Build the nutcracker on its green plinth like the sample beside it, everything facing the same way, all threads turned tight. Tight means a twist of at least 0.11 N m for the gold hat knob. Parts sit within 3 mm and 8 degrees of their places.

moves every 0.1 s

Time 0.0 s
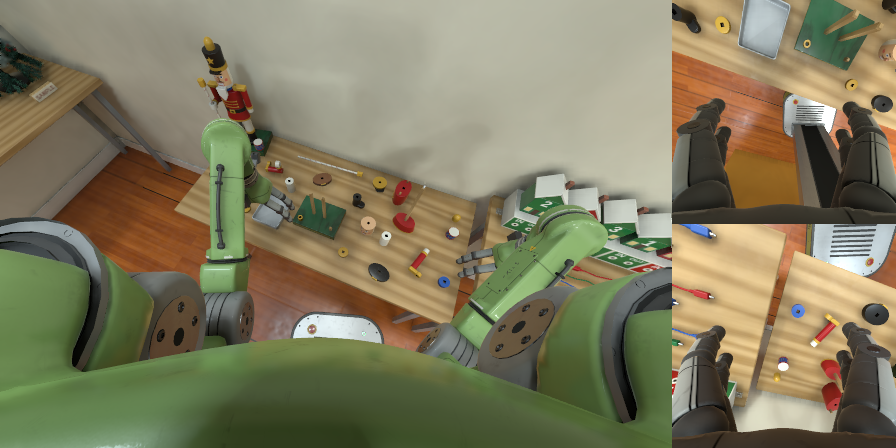C565 R602664295500600500400500507126t518426647i518574647m482574647r482426647e550625243 L450650331500600500600500492126t518574647i518426647m482426647r482574647e452611258

R500499499 L500499499t500499500i500501500m500501500r500499500
R502493501501500499500t500506500i500494500m500494500r500506500 L499496507501501500500t500494500i500506500m500506500r500494500
R500499499500500500500t500512500i500489500m500489500r500511500 L500500499500500500500t500488500i500512500m500512500r500488500
Rt500511500i500489500m500489500r500511500 Lt500489500i500511500m500511500r500489500
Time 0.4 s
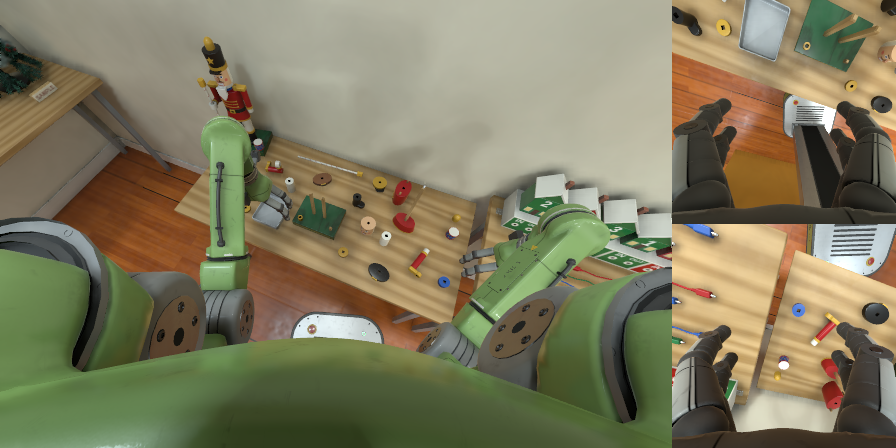C565 R602664295500600500400500507113t518435647i518565647m482565647r482435647e551625243 L450650331500600500600500492113t518565647i518435647m482435647r482565647e452611258

Rt500509499i500490499m500490499r500511499 L500501495t500491500i500511500m500511500r500489500
Rt500506500i500489500m500489500r500511500 Lt500494500i500511500m500511500r500489500
Rt500505500i500489500m500489500r500511500 Lt500495500i500511500m500511500r500489500
Rt500505500i500488500m500488500r500512500 Lt500495500i500511500m500511500r500489500
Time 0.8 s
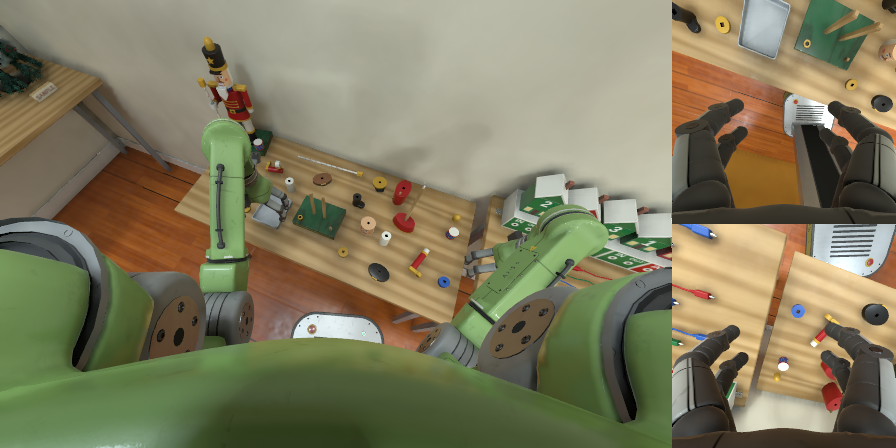C565 R602664295500600500400500507092t518444647i518552647m482552647r482448647e550625243 L450650331500600500600500492092t518556647i518448647m482448647r482552647e452611258

Rt500507500i500489500m500489500r500511500 Lt500493500i500511500m500511500r500489500
Rt500508500i500489500m500489500r500511500 Lt500492500i500511500m500511500r500489500
Rt500508500i500489500m500489500r500511500 Lt500492500i500511500m500511500r500489500
Rt500509500i500495500m500495500r500505500 Lt500492500i500505500m500505500r500495500
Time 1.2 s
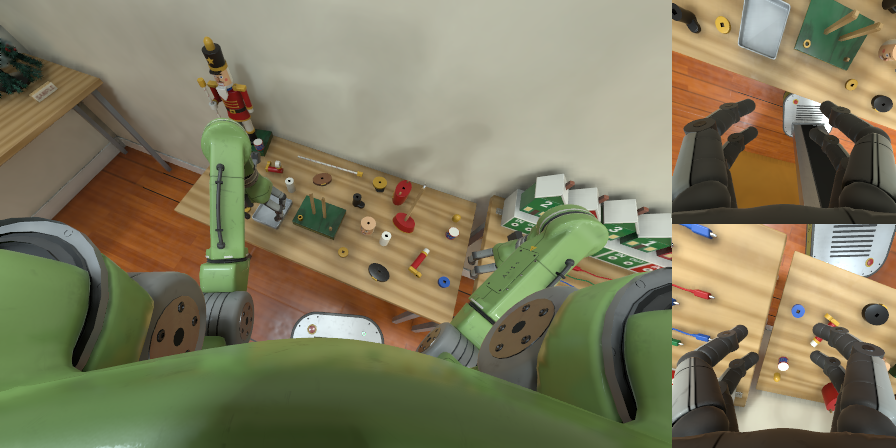C565 R602664295500600500400500507069t518453647i518539647m482539647r482462647e550625243 L450650331500600500600500492069t518547647i518461647m482461647r482539647e452611258

Rt500509500i500495500m500495500r500504500 Lt500491500i500505500m500505500r500495500
Rt500509500r500502500 Lt500491500
Rt500502500i500494499m500494499r500507499 Lt500498499i500506499m500506499r500494499
Rt500511498i500481496m500481496r500519496 Lt500490498i500518496m500518496r500482496
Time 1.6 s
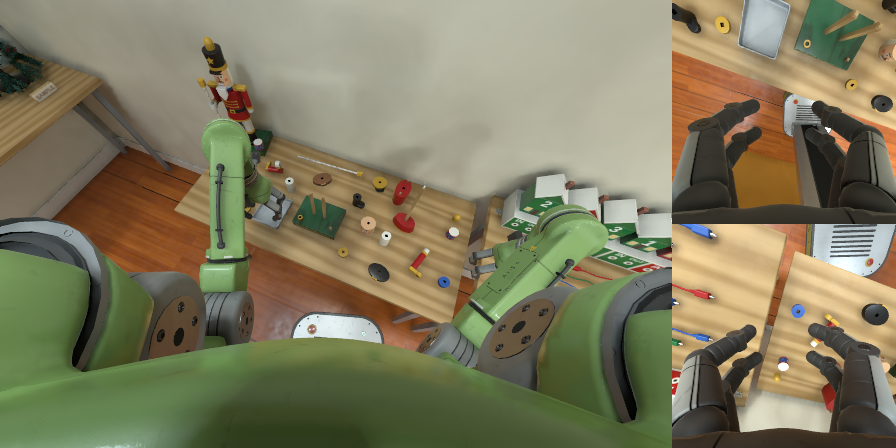C565 R602664295500600500400500507055t518462647i518534646m482534646r482467646e550625243 L450650331500600500600500492056t518538646i518467646m482467646r482533646e452611258

Rt500502500i500498500m500498500r500502500 L500499501t500498500i500502500m500502500r500498500
Rt500501500i500505501m500505501r500494501 L499494511502502500500t500498501i500495501m500495501r500505501
L497487524505504500500t500502501
L493479538507505500500
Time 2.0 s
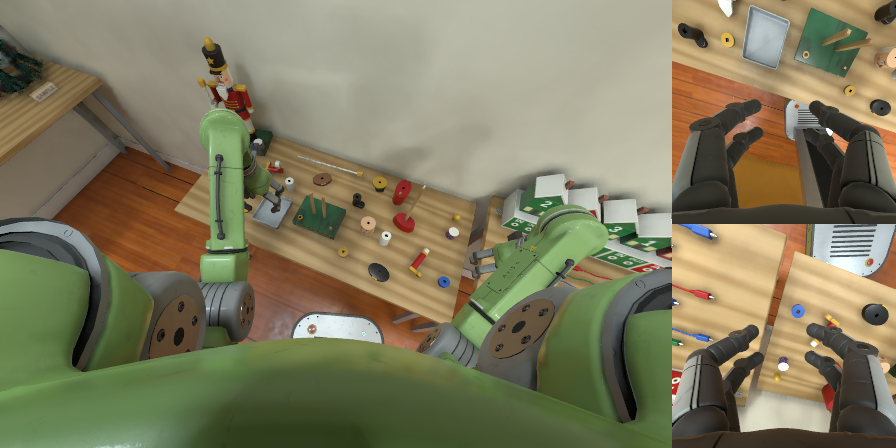C565 R602664295500600500400500507053t518465646i518534647m482534647r482466647e550625244 L450646338500600504599501489053t518535647i518466647m482466647r482534647e452610262

L487473546509505501500e497498537
L476467547510505502500
Ri500501500m500501500 L465465543511504502500
L454466534510501503500
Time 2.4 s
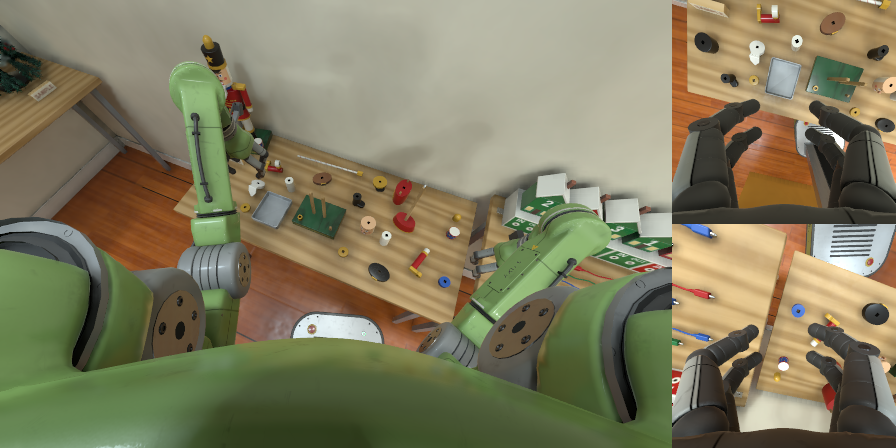C565 R602663295500600500400500507054t518465646i518535647m482535647r482465647e550624243 L438632357498599517598505483054t518536647i518465647m482465647r482535647e449607277

R499500498 L445470523508499504500
L438475511506497504500
L435479502505496504500
L434484492504494505500
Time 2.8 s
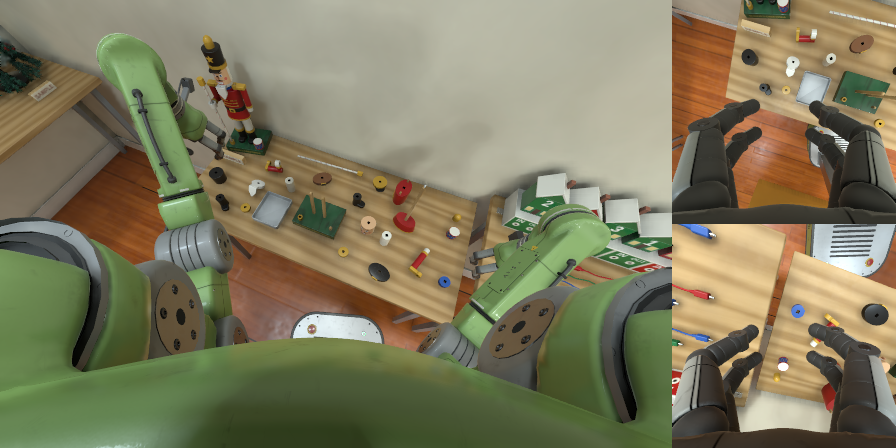C565 R602663295500600500400500507054t518465646i518535647m482535647r482465647e550625243 L413622362492597524599511488055t518536647i518465647m482465647r482535647e441603285

L434488484503493505500
L437492478502493504500
L443494475501494504500
L455497475500494503500
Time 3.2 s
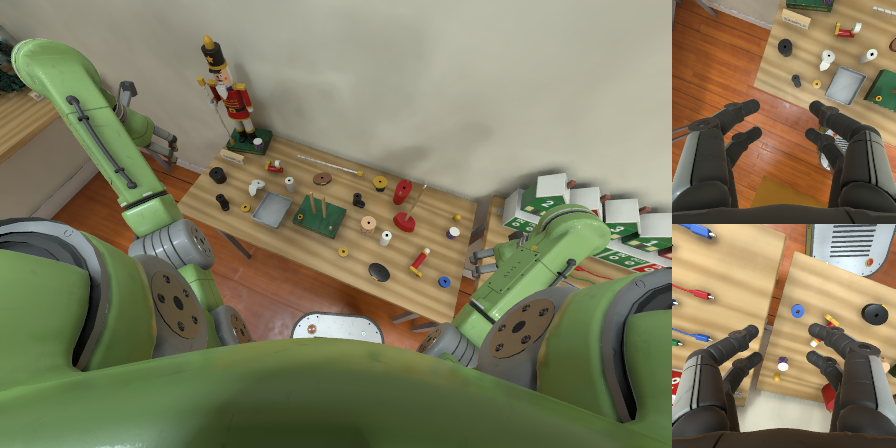C565 R602663295500600500400500507054t518465646i518535647m482535647r482465647e551625243 L388619353485596525599516497055t518536647i518465647m482465647r482535647e432602283

L468498479499495503500
L482499487
L494500495500499501500
hold
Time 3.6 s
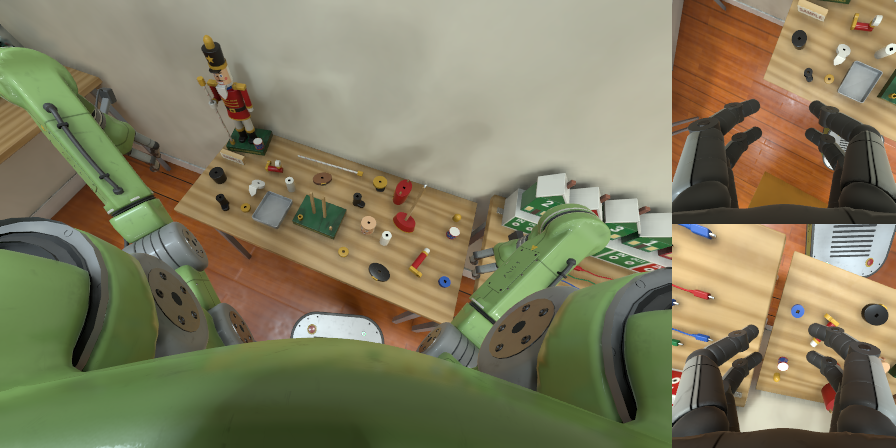C565 R602663295500600500400500507054t518465646i518535647m482535647r482465647e551625243 L381619349483596524598517501055t518536647i518465647m482465647r482535647e430602282

hold
hold
hold
L501498498
L501498498
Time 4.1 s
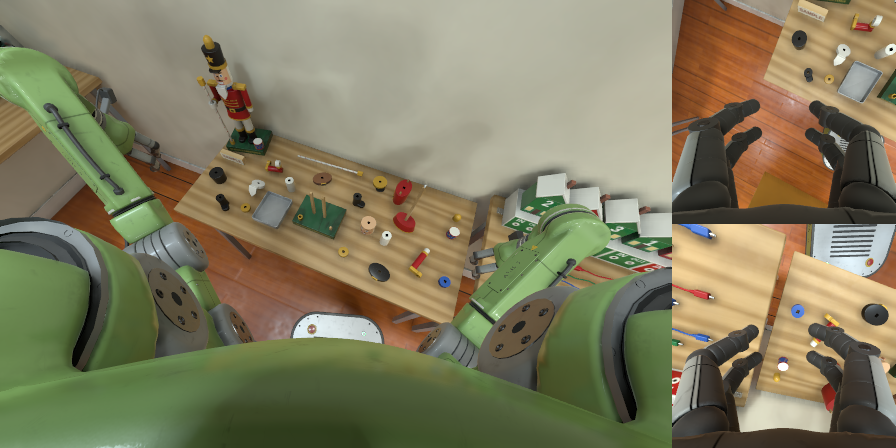C565 R602663295500600500400500507054t518465646i518535647m482535647r482465647e551625243 L381619349483596524598518501055t518536647i518465647m482465647r482535647e430602282

L501498498
hold
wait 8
B499502499
B498509494
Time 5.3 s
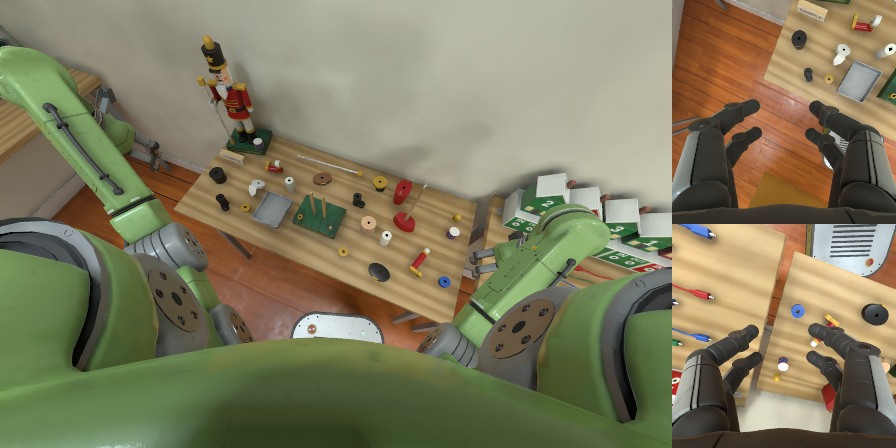C565 R602663295500600500400500507054t518465646i518535647m482535647r482465647e550625243 L381619348483596524598518501055t518536647i518465647m482465647r482535647e430602281

B495519487
B492530480
B490540474
B488549468
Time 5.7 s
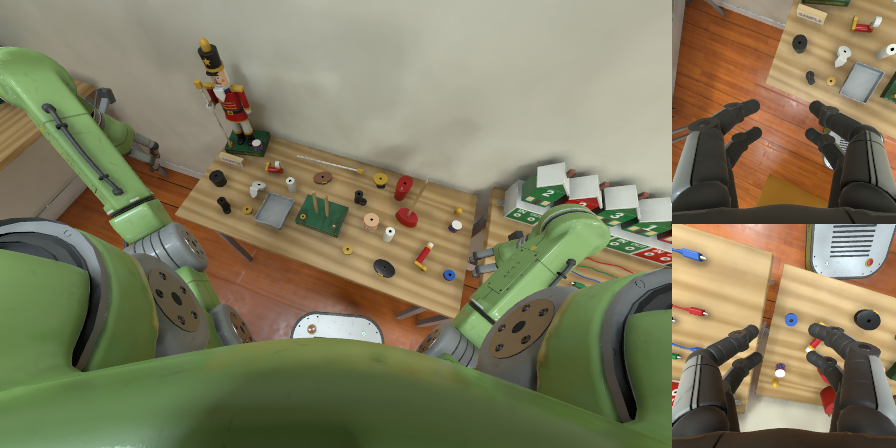C565 R601663294500600500400500507054t518465646i518535647m482535647r482464647e548624243 L380618348482595524598518501055t518536647i518465647m482465647r482535647e427602281

B487555464
B486559461
B486562459
B486562459
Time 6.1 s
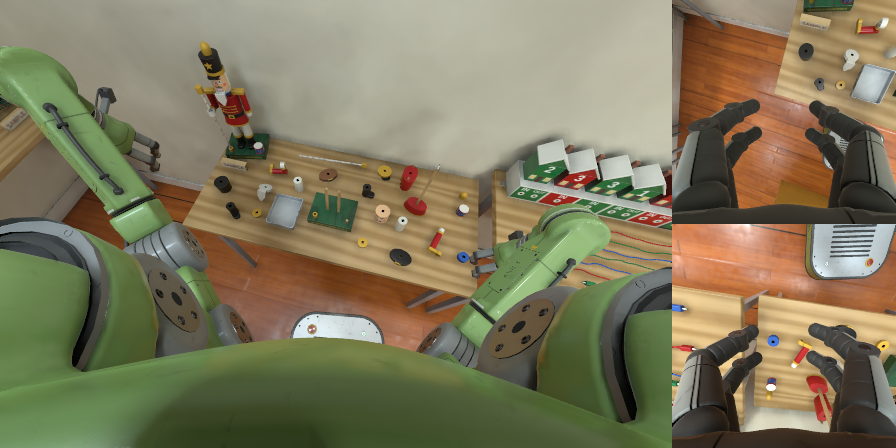C565 R602663295500600500400500507054t518465646i518535647m482535647r482464647e551625244 L381619349483596524598518501055t518536647i518465647m482465647r482535647e430602282

B486560460
B487556462
B488550466
B490543471
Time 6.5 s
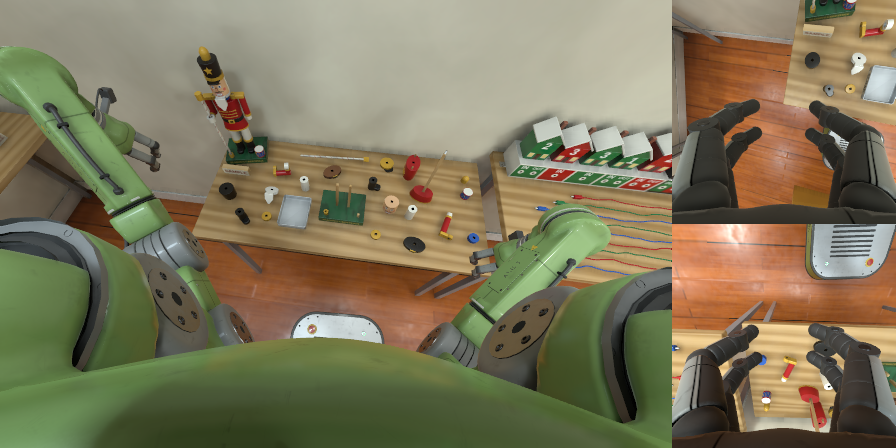C565 R603662295500600500400500507054t518465646i518535647m482535647r482464647e552625244 L382619349483596524598517501055t518536647i518465647m482465647r482535647e431602282

B491534477
B494524484
B496513492
hold
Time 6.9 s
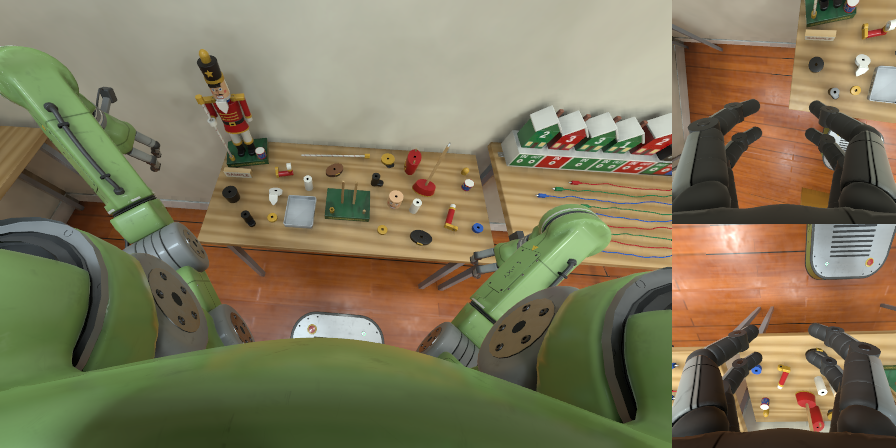C565 R603662295500600500400500507054t518465646i518535647m482535647r482464647e553625244 L382619349483596524598517501055t518536647i518465647m482465647r482535647e432602282

hold
hold
hold
hold
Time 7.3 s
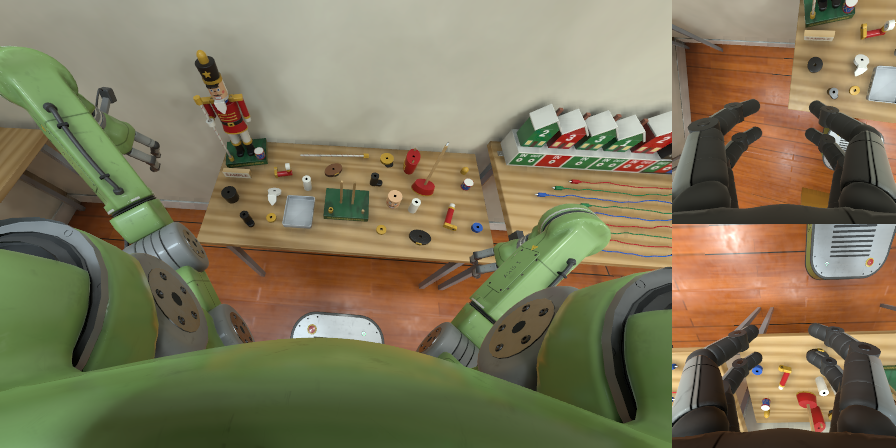C565 R602663295500600500400500507054t518465646i518535647m482535647r482464647e550625243 L381619348482595524598518501055t518536647i518465647m482465647r482535647e429602281

hold
hold
hold
L502499499
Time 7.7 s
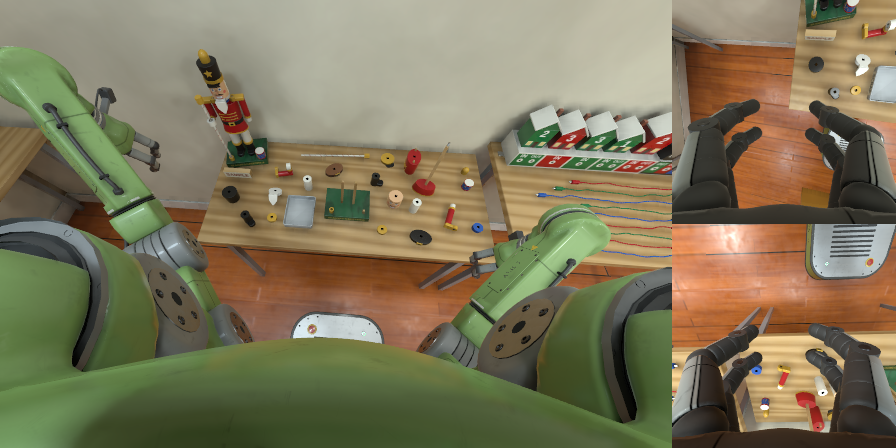C565 R602663295500600500400500507054t518465646i518535647m482535647r482464647e551625243 L381619348483596524598517501055t518536647i518465647m482465647r482535647e430602281

hold
hold
R501500498
R503501496498499498500
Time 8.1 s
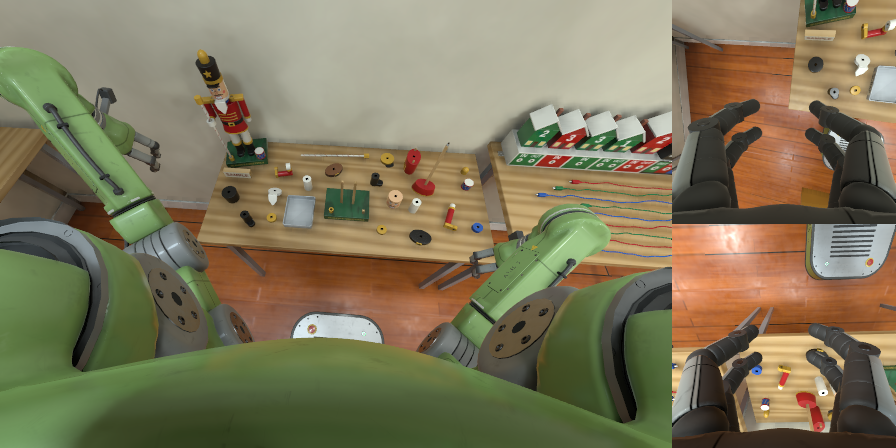C565 R602663295500600500400500507054t518465646i518535647m482535647r482464647e550625243 L381619348483596524598518501055t518536647i518465647m482465647r482535647e430602281

R507502493496499496500
R512504489495498494500
R516505485493497492500
R520504482490496490500
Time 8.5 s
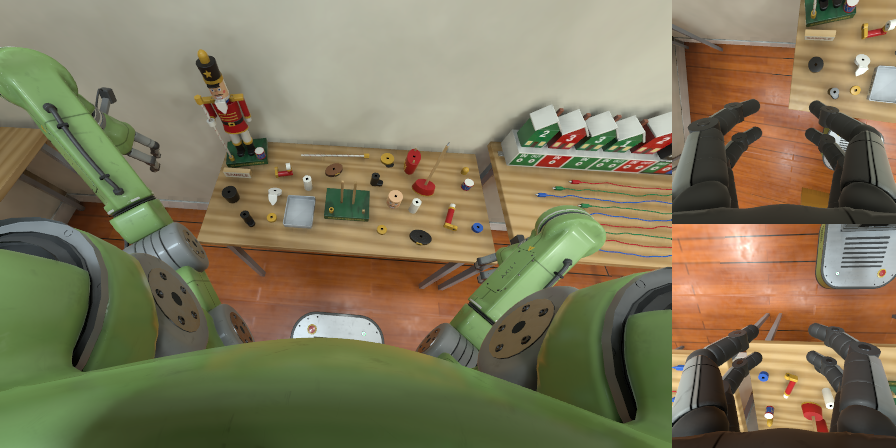C565 R607664290508599493400509504054t518465646i518535647m482535647r482464647e550625243 L381619348483596524598518501055t518536647i518465647m482465647r482535647e430602281

R524503479488495488500
R527501476486494485500
R530498474484493483500 L500499499
R533493473482492482500
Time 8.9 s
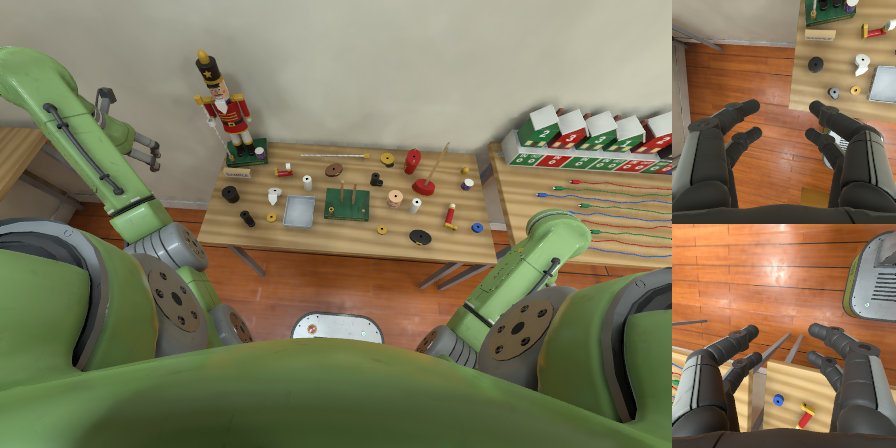C565 R619665281529592475404528492055t518464646i518535647m482535647r482464647e549627242 L381619348483596524598518501055t518536647i518465647m482465647r482535647e430602281

R535488473479490481500
R536482473476488480500
R537475477474487479500
R536467482471485477500
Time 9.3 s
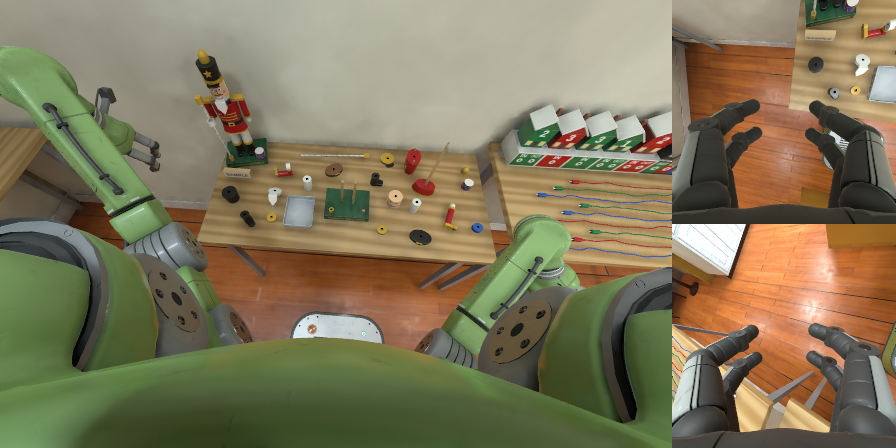C565 R634657270557569456418546465055t518464646i518535647m482535647r482464647e548628241 L381619348483596524598518501055t518536647i518465647m482465647r482535647e430602281

R534460489468483477500
R530454498466481477500
R525450510463479477500
R518449524461478477500
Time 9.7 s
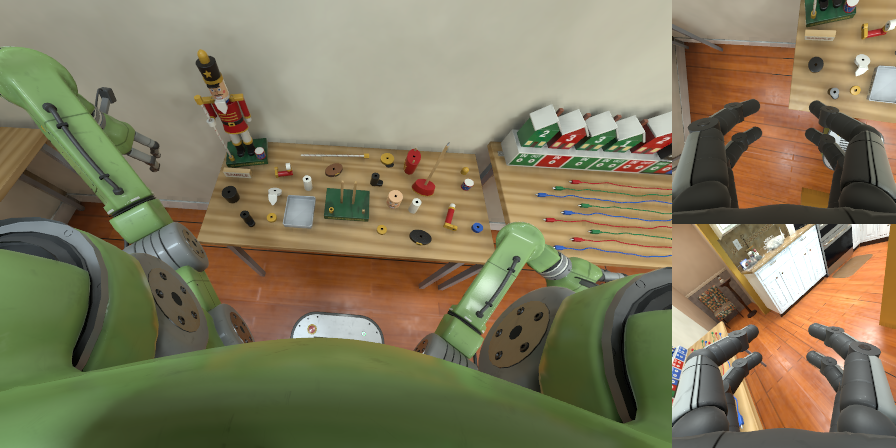C565 R648637269585523453447541425055t518464646i518535647m482535647r482464647e547630238 L381619348483596524598518501055t518536647i518465647m482465647r482535647e430602281

R510450538458477477500
R500455552455476477500
R489465565453474478500
R479478575450474479500
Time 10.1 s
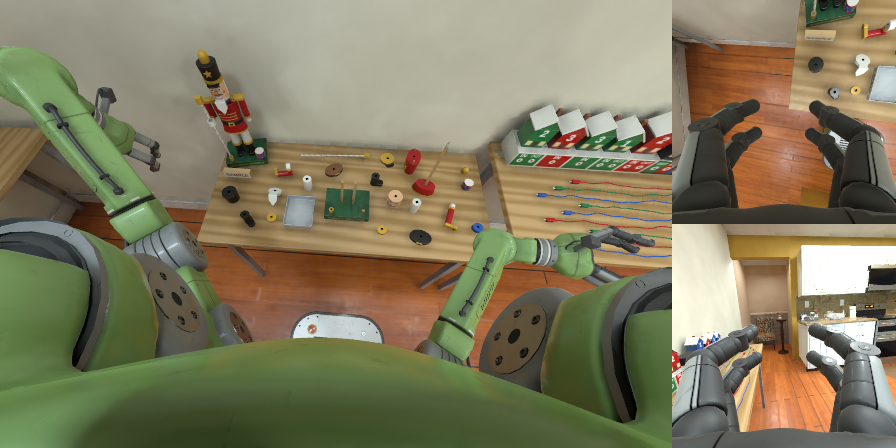C565 R650619286595478479480503402055t518464646i518535647m482535647r482464647e545631236 L381619348483596524598518501055t518536647i518465647m482465647r482535647e430602281

R468495582448474479500
R458515585446474479500
R451535581444475480500
R448552571443477480500
